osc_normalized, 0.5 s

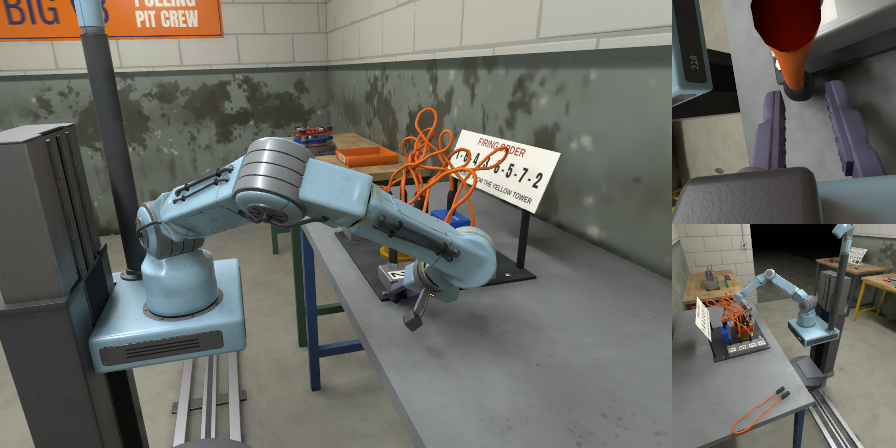R 482 -192 889, -31 73 -61, 88 -2 -47, 27. Base. Camera 195 -924 1297, 21 92 -33, 97 -23 -3

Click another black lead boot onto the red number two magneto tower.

[0.015, 0.039, -0.010, 0.000, 0.000, 0.000, 0.24, 0.000, 0.000, 0.000]
